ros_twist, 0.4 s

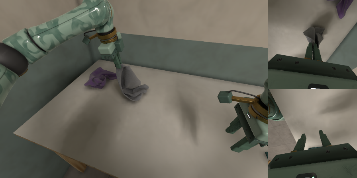R 411 -209 972, -1 0 -100, 100 -1 -1, 46. L 580 227 1049, 21 -14 -97, 98 3 21, 4. Base. Head 18 42. Camera 177 26 1306, 71 23 -67, 31 -95 0

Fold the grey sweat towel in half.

right_twist: {linear: {x: 0.000, y: 0.000, z: -0.001}, angular: {x: 0.00, y: 0.00, z: 0.00}}
right_gripper: {position: 0.046}
left_twist: {linear: {x: -0.002, y: 0.002, z: 0.069}, angular: {x: 0.01, y: -0.01, z: 0.00}}
left_gripper: {position: 0.000}
cmd_vel: {linear: {x: 0.000, y: 0.000}, angular: {z: 0.000}}
head: {pan: 0.00, tilt: 0.00}
